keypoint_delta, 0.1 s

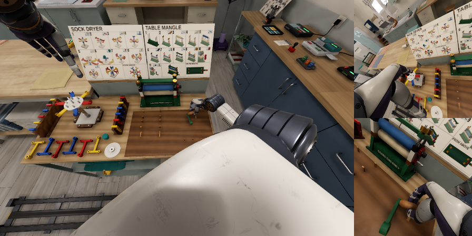R 107 636 460, -17 98 -5, -29 0 96, 16, tips 15 30 124, 24 60 125, 6 62 125, -9 40 59, -21 40 53. L -317 214 334, 0 100 0, 63 0 -78, 96, tips 15 12 123, 21 -106 124, 4 -106 125, -13 -107 122, -28 -104 102. Base. Head -39 57. Camera 692, 0 84 54, 100 0 0

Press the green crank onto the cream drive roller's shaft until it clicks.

R478489495535503526543503497t502519494i498491497m499491497r499501498l500500499 L500500500 B500500500 E500500
